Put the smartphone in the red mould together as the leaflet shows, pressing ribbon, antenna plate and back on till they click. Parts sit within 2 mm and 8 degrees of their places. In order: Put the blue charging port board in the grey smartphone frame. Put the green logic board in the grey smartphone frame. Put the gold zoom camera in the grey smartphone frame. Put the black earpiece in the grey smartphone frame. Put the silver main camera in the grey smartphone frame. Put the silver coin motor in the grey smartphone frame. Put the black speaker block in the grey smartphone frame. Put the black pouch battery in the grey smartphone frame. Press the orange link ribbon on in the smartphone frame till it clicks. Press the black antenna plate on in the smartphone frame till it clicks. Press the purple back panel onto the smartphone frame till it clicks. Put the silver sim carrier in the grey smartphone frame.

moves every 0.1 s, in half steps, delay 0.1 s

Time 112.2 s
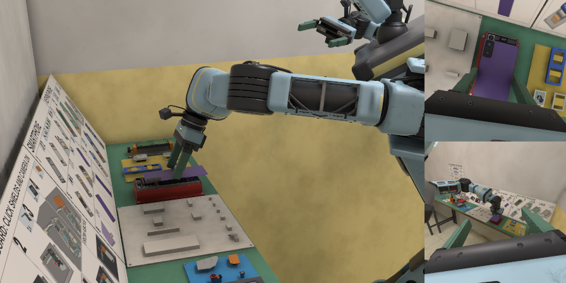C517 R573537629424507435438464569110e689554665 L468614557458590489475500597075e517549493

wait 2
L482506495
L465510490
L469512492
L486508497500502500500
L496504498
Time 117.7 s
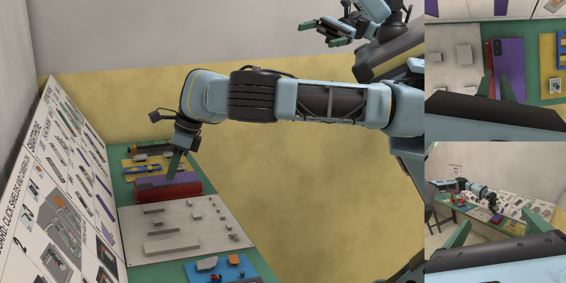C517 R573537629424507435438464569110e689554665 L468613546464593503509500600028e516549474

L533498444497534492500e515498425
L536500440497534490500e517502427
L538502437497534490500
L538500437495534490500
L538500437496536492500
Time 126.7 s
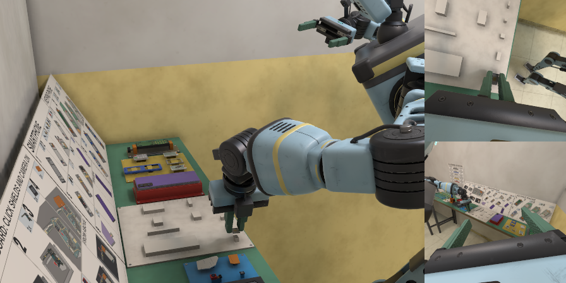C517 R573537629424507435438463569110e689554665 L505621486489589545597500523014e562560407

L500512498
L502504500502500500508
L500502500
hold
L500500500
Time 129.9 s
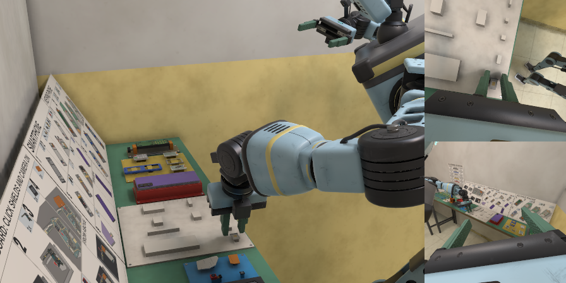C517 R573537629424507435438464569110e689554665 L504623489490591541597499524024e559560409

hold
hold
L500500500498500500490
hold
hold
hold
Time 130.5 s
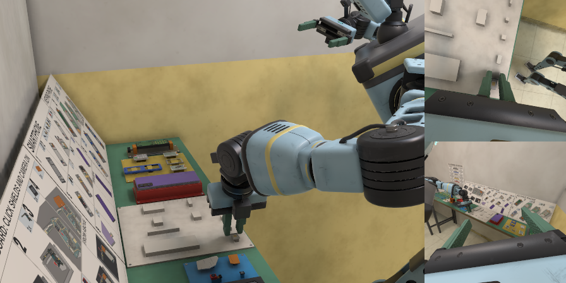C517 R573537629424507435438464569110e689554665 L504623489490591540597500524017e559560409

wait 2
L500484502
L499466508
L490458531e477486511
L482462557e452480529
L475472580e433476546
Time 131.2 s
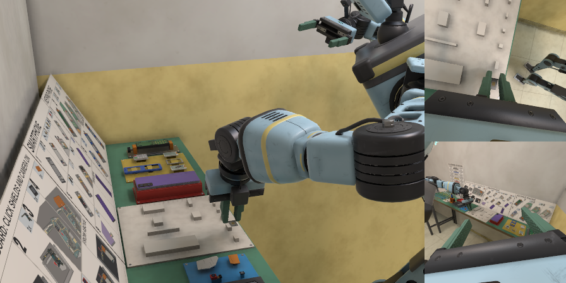C517 R573536629424507435438463569110e689554665 L503616493490591540597500524017e557559410

L472484592e425474557
L470494596
L472498596
L472498596
L472498596
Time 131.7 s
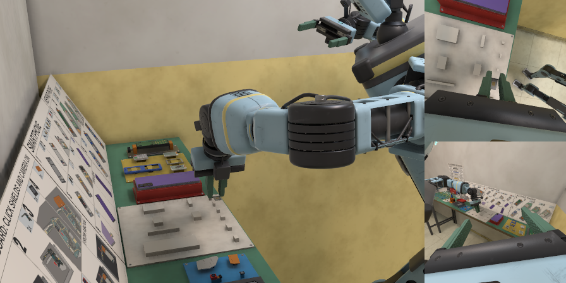C517 R573537629424507435438463569110e689554665 L494613521491591540597499524017e533553431

L472500594
L470500596e453490585
L470502596e458492591
L472500596e464498592
L472500596e470502594
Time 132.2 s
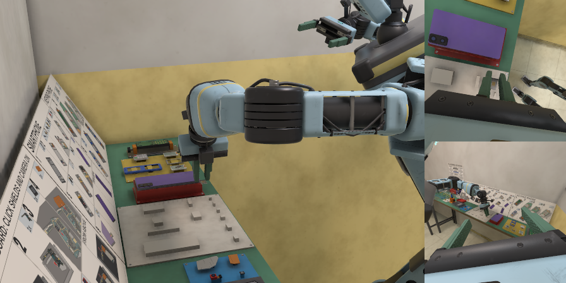C517 R573537629424507435438464569110e689554665 L486613547491591540597499524017e520552455

L472502596e476504596
L472504592e482510595
L473502586500502500500e490512589
L478504572e495508578
L483506555
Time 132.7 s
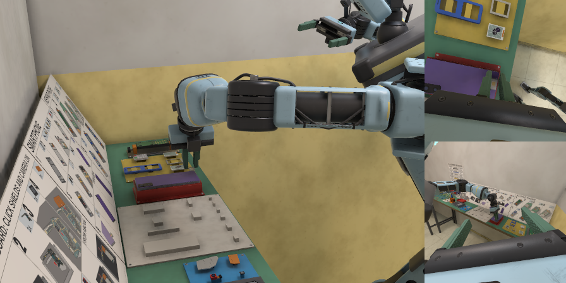C517 R573537629424507435438464569110e689554665 L478613569492591540597499523017e516553476

L488510537
L493514520
L497510510
hold
hold
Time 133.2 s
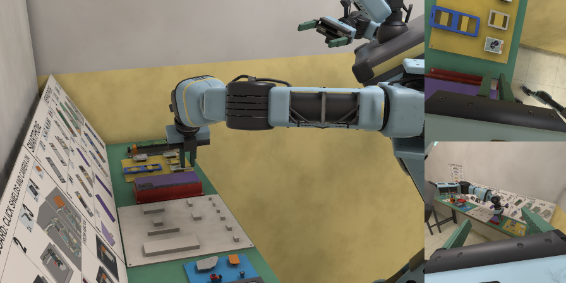C517 R573537629424507435438464569110e689554665 L476616577491591540597499523017e515556487

hold
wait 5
L486504499
L476508498
L482510497
L492506499
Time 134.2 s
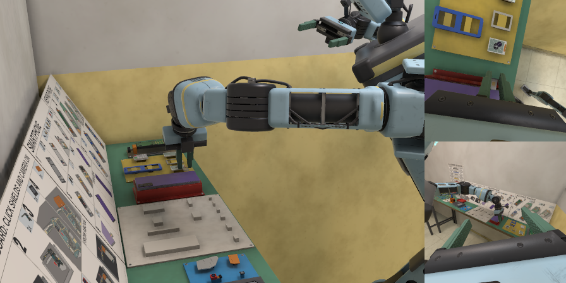C517 R573537629424507435438463569110e689554665 L474617577491591540597499523017e515557488

L496502500
L498502500
L500504500
L500506500
hold
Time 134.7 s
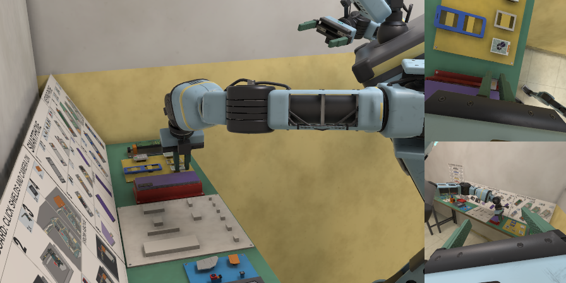C517 R573537629424507435438464569110e689554665 L472618576491591540597500523017e516558489

hold
hold
L502500500
hold
hold
hold
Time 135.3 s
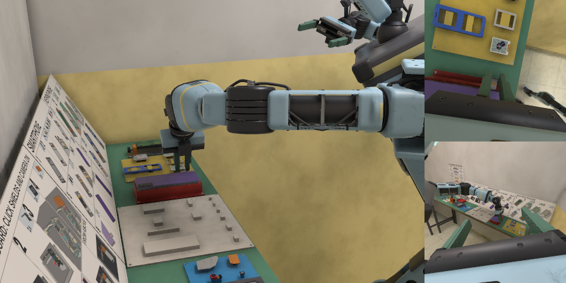C517 R573537629424507435438464569110e689554665 L472618576491591540597500523017e515558489

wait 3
L498500498
L500500498
L500500496
L502500496
L502500494
hold
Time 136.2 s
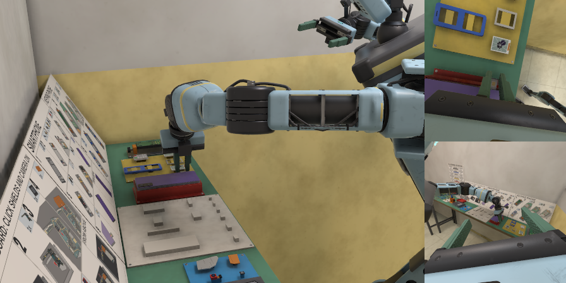C517 R573537629424507435438464569110e689554665 L473618576491591540597500523017e515558488

L500500496
hold
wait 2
L502500498
L501498492
L501498488
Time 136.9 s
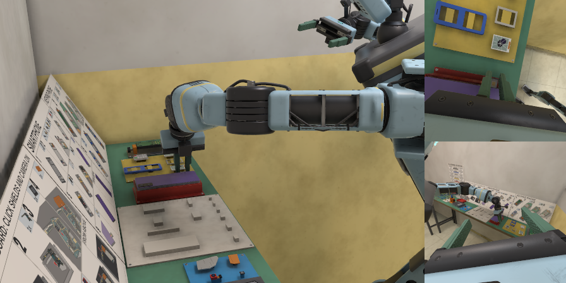C517 R573537629424507435438464569110e689554665 L473618574491591540597500523017e515558486

L503500488
L503500488
L501500490
hold
hold
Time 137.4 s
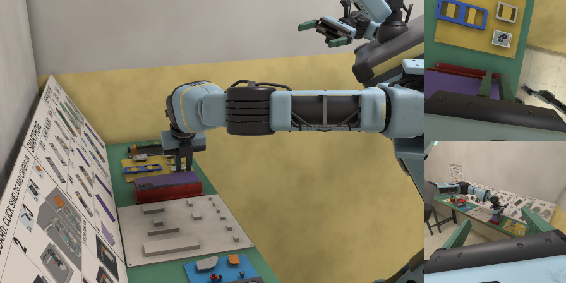C517 R573537629424507435438464569110e689554665 L473618572491591540597500523017e515557483

L500502498500500500505
hold
hold
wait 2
L498500504
L497500510
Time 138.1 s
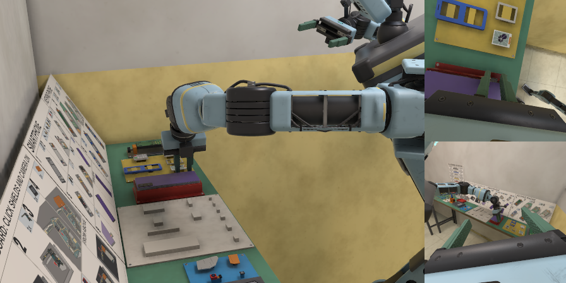C517 R573537629424507435438464569110e689554665 L474618572491591540597500523021e515557483

L499500510
hold
hold
L500500500500500500478
hold
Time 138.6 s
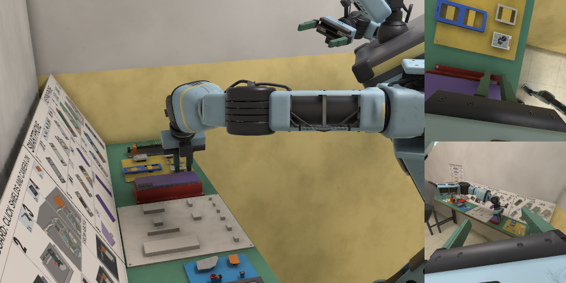C517 R573537629424507435438463569110e689554665 L473618573491591540597500523022e515558485

hold
hold
hold
L502500496
L501500492
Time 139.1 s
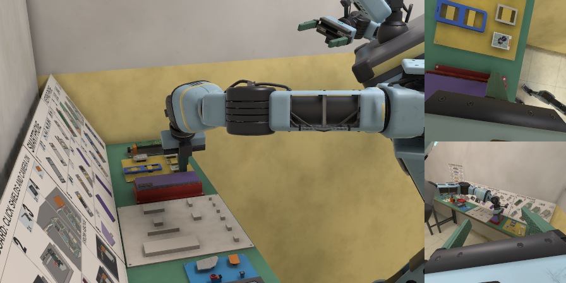C517 R573537629424507435438464569110e689554665 L473618573491591540597499523000e515558484

L501500490
L501500492498500500500
L501502492486500497500
L501502492472502494500
L501504492465502492500
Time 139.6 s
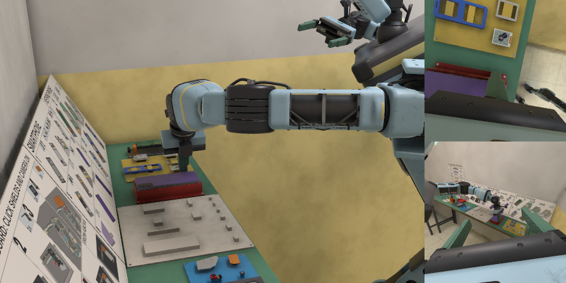C517 R573537629424507435438464569110e689554665 L473618572493595531598500522000e515556489

L501504490465500492500
L503504488465500492500
L503504488467500492500
L503502486478500495500
hold
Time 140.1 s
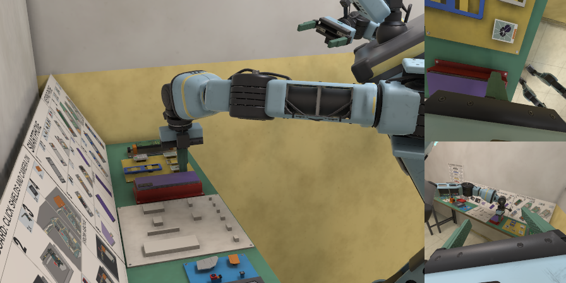C517 R573537630424507435438464569110e689554665 L473619572499600506598500522000e518555505

hold
L503488488
L501478492500498498540
L498472506506498500540
L496480526512500503540
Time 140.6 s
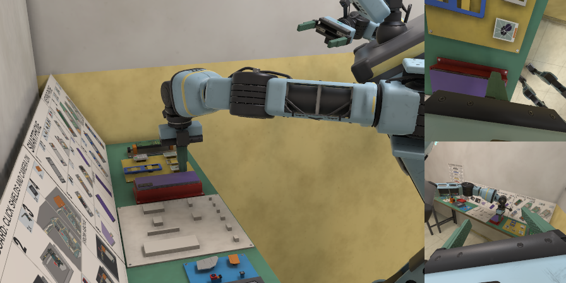C517 R573537629424507435437464569110e689554665 L473616571499600507597500523005e519555506

L494498534514500503540
L492502529512500503534
L495500514508500501500
L500498504
hold
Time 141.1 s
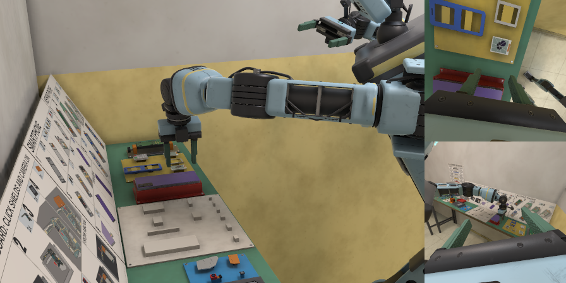C517 R573537629424507435438464569110e689554665 L472615578496599517597500523060e519555506

hold
hold
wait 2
L502506494492498499470
L503510488486498497460
L503514488484498497460
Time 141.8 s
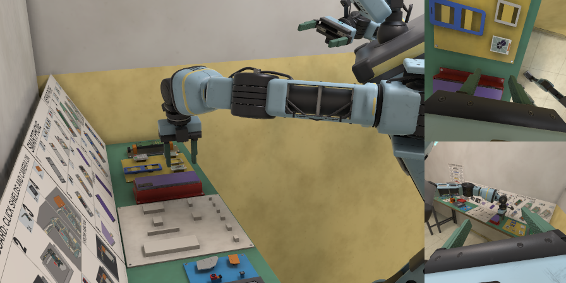C517 R573537629424507435438463569110e689554665 L472615577497599515597500523056e519555507

L503512486486500497460
L505510486490500499473
L503508486494500498500
L501504490
L501502492
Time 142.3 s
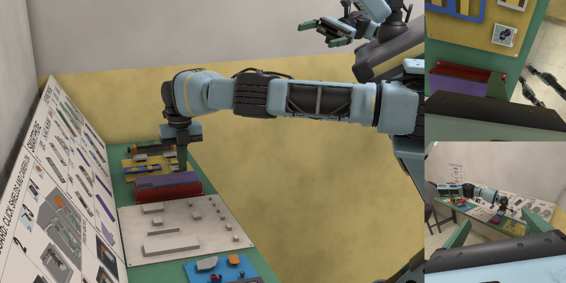C517 R573537629424507435438464569110e689554665 L473618574499600504597500524000e520556511

hold
hold
hold
L502500498
L502500496
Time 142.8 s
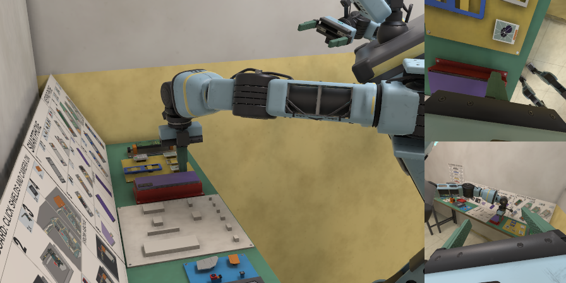C517 R573537629424507435438464569110e689554665 L473619572499600504597500524000e520556510

L500500494
L500500496
L502502496
L502502496
hold
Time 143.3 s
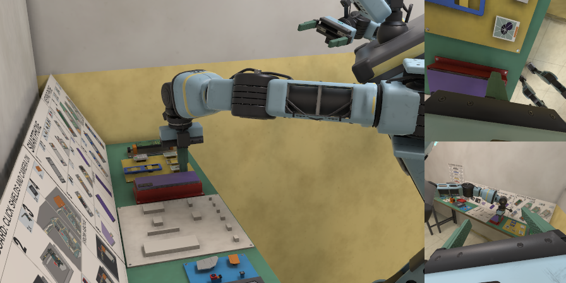C517 R573537629424507435438464569110e689554665 L474619571499600504597500524000e519556507

L500500496
hold
L502500494
hold
L501502492
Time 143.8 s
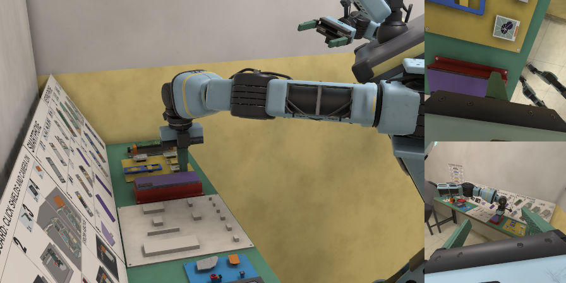C517 R573537629424507435438464569110e689554665 L474619571499600504597500524000e519556507

hold
hold
L500500498
L498498502498502500500
L497494510502502502500
L497490518506502502540
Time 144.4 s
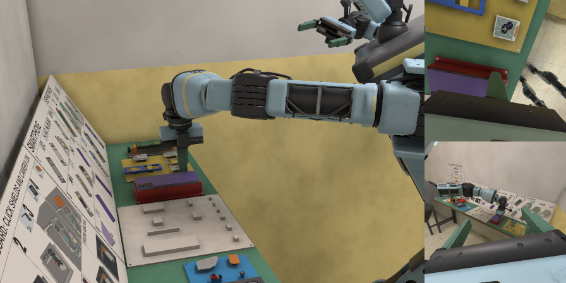C517 R573537629424507435438463569110e689554665 L473619571499600504597500523000e519556507

L495486522512500501540
L495486522516500503540
L495488518514500503540
L495490516510500503531
L497496510
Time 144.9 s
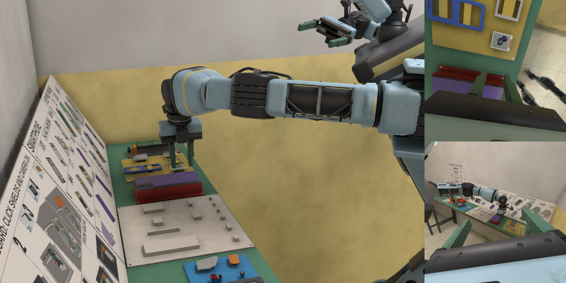C517 R573537629424507435438463569110e689554665 L472615577496599515597500522051e519555506

L500500504502500500500
hold
hold
hold
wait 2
L498480500510500501540
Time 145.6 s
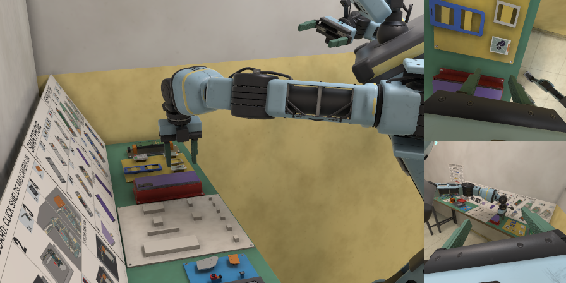C517 R573537629424507435438464569110e689554665 L472615578496598517597500522060e519555506

L498458500518500505540
L498438500524498506540
L500430502526500504532e492468442
L500434502520500503500
L500444502514500503500
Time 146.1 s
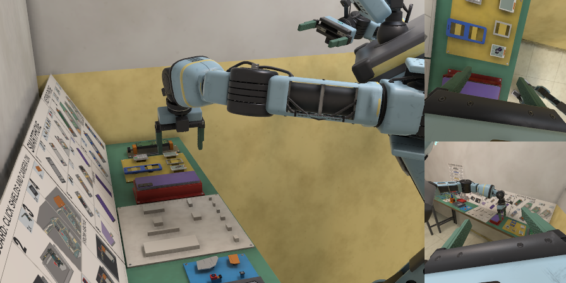C517 R573537629424507435438463569110e689554665 L472601578492593535597500523110e517548493

L498458502510500503500
L498474502506500502500
L500486502
L500496500
hold
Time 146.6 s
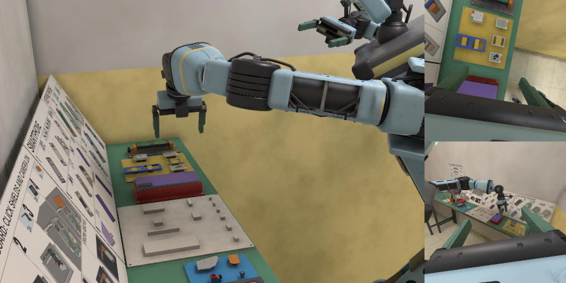C517 R573537629424507435438463569110e689554665 L472593579490591541597500523110e517546490

hold
hold
hold
hold
hold
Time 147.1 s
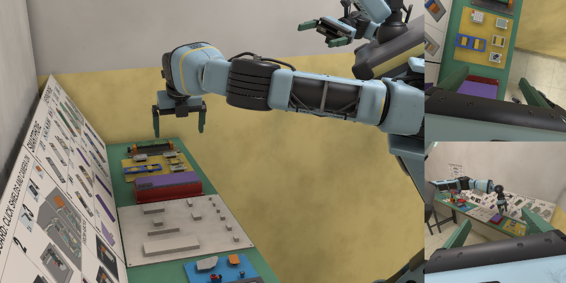C517 R573537629424507435438464569110e689554665 L472593578490591541597500523110e517546490

hold
hold
hold
hold
hold
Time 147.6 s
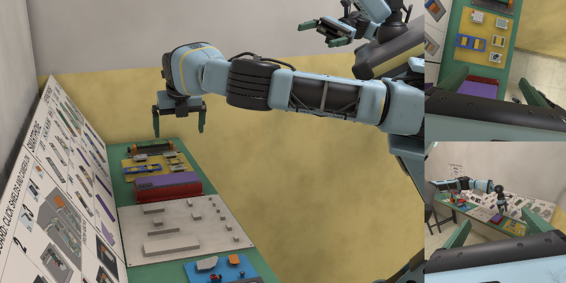C517 R573537629424507435438464569110e689554665 L472593578490591541597500523110e517546490

done
